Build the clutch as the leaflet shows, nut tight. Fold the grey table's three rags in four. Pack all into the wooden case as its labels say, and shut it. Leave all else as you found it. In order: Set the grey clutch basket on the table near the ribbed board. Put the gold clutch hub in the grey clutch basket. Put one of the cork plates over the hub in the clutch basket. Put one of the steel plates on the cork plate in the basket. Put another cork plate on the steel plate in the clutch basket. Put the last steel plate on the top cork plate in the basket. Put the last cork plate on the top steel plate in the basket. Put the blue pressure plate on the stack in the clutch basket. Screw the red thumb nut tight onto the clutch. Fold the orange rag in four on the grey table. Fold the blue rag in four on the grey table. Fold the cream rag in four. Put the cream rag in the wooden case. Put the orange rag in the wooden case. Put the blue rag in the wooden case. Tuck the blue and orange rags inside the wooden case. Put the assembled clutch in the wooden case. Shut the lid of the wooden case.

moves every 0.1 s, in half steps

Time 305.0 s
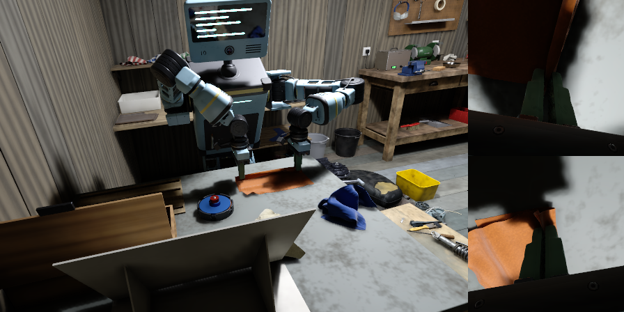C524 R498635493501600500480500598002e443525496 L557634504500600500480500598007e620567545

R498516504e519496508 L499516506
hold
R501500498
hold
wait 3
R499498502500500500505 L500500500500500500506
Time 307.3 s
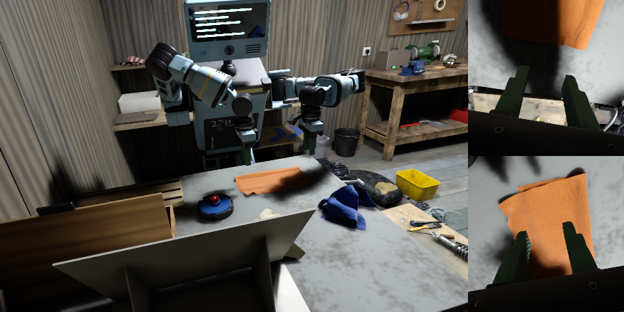C524 R504612482500600501480499598038e438521498 L568611497500600500480500598039e622558550

R504490489e500506496
L500498500
hold
R498506504 L496504503500500500495
R489526519 L482526515499498502500
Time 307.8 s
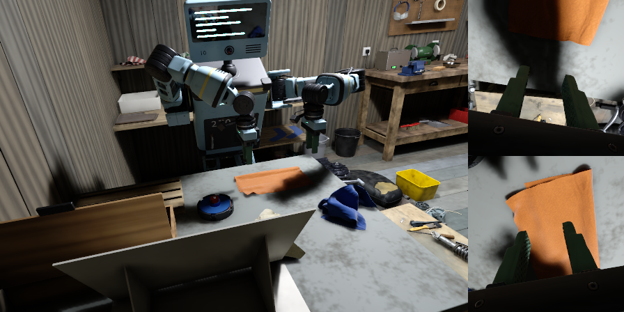C524 R505611480500600500480500598038e438521498 L568610496501600500480500598034e622558550

R480548537 L468548530
R475558546497498501500 L460556540500498500500
R474556547 L458556539
R472558546 L460558540500498500500
R474556543 L464556537
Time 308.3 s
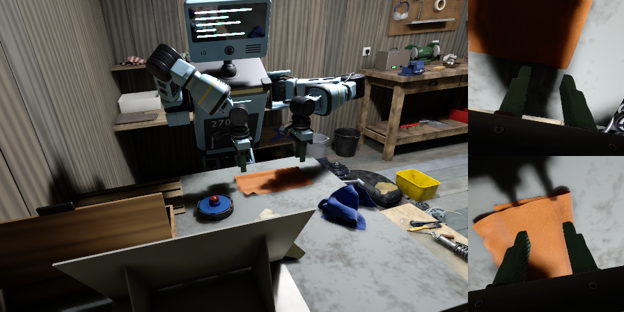C524 R499625492500600499479501598038e439521498 L559624505500600500479500598034e622563548

R484544530 L475544525e498514492
R492532514e522500505 L489532512e498508495
R497526505e524500506 L496524503
R498524504e524502506 L498524504
R496524503500498500500e524500506 L498522504
